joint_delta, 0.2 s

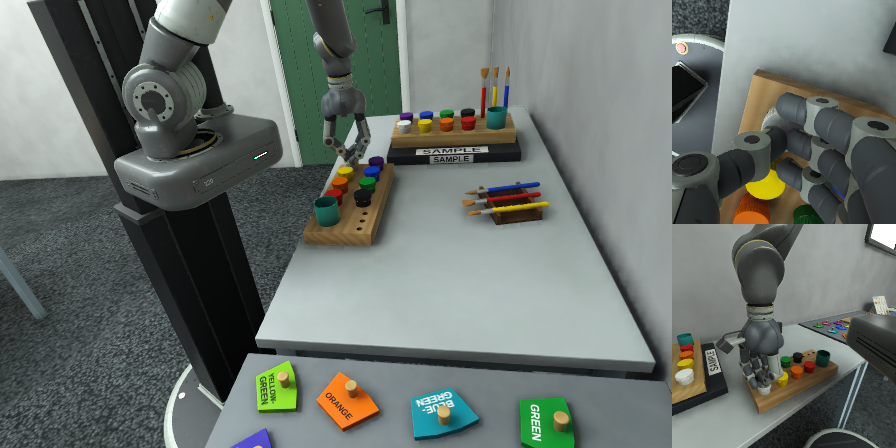R joints -40 35 48 128 -57 42 71, 117 407 85, 0 0 -100, 76 65 0, 0, tips 0 -9 174, 30 3 176, 0 9 177, -30 5 176. Torso joints 778. Base. Camera 827 -374 530, -61 59 -53, 75 65 -14

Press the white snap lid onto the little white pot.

R516491511495513513474500t500504499m500496500r500500500
